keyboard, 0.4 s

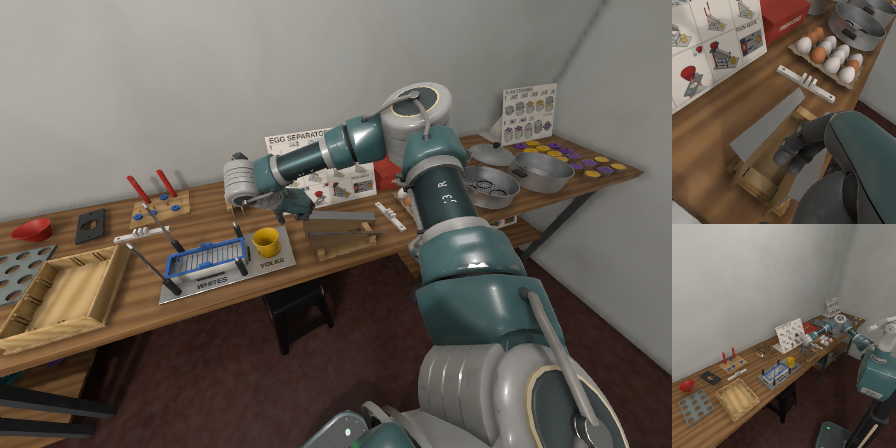R -122 438 466, -13 97 20, 85 0 53, 50, tips 15 14 124, 24 79 126, 6 79 125, -10 40 66, -22 39 59. Base. Head -35 45. Camera 627, 0 71 70, 100 0 0

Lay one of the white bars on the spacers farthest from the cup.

> d84 w49 k3 e2 l2 x10 thumb 0 8 -1 index 0 -4 -1 middle 0 -4 -1 ring 0 0 -1
